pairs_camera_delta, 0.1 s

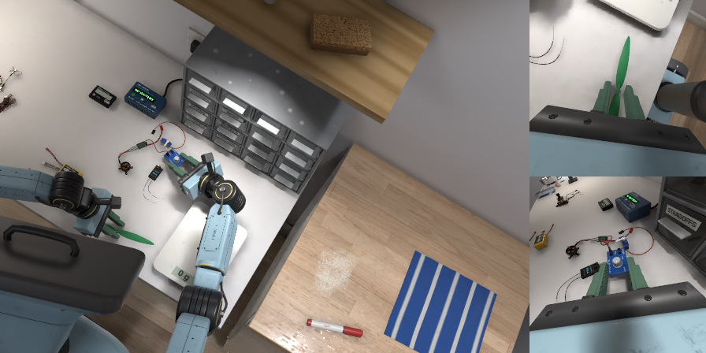R -236 -39 1567, -70 -44 56, 69 -61 39, 33. L -381 135 1480, 34 49 80, -30 86 -41, 24. Camera 1479, 17 -38 -91

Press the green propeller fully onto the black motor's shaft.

R: position x=-1 y=+4 z=+8 rotation rx=+0.0 ry=+0.1 rz=+0.1 grip=-33 | L: position x=+0 y=+1 z=+2 rotation rx=+0.0 ry=-0.1 rz=+0.0 grip=-24
